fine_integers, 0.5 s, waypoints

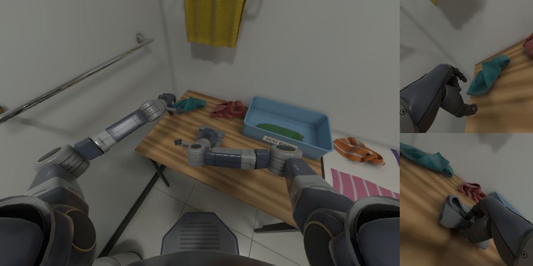R 522 -41 26, 34 -14 -93, 86 -34 37, 2, tips 16 35 123, 16 59 124, 7 45 62, -10 43 56, -22 41 51. L 672 147 122, 40 -6 -91, -91 13 -41, 39, tips 15 -9 124, 15 -84 125, 7 -43 75, -10 -41 66, -21 -39 60. Base. Head 0 52. Camera 109 1 617, 61 0 -79, 0 -100 0
52248,-4060,2569,23258,15745,2967,177,1566,3529,12308,1584,5901,12432,658,4510,6242,-998,4302,5588,-2170,4140,5080,67227,14738,12185,-18607,21368,-4549,3929,1464,-950,12440,1504,-8421,12523,663,-4335,7453,-985,-4051,6580,-2101,-3920,5951,0,0,0,3,9083

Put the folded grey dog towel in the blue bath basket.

56329,-8712,17360,23539,15760,2778,0,1565,4323,12111,1716,5055,12151,656,4443,6274,-1013,4330,5572,-2117,4097,5122,67222,14723,12198,-18607,21369,-4548,3958,1475,-949,12438,1505,-8441,12524,661,-4336,7464,-988,-4053,6586,-2163,-3893,5962,8,-14,2,5,9083
